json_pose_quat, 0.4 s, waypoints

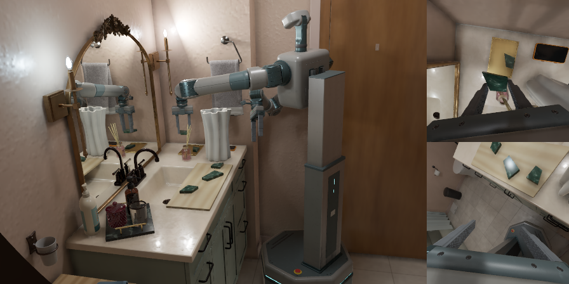R 170 252 185, -35 41 -84, 75 -42 -52, 128. L 650 396 160, 1 0 -100, -67 -75 -1, 56. Base. Camera -1255 1882 958, 70 -63 -34, -69 -72 -6
{"right": {"position": [0.170, 0.252, 0.185], "rotation": [0.276, -0.841, -0.462, 0.057], "gripper": 0.128}, "left": {"position": [0.650, 0.396, 0.160], "rotation": [0.004, -0.935, 0.356, -0.003], "gripper": 0.056}, "base": [0.000, 0.000, 0.000]}

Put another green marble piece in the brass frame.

{"right": {"position": [0.170, 0.253, 0.185]}, "left": {"position": [0.628, 0.371, 0.075], "rotation": [-0.001, -0.917, 0.399, -0.007], "gripper": 0.047}}
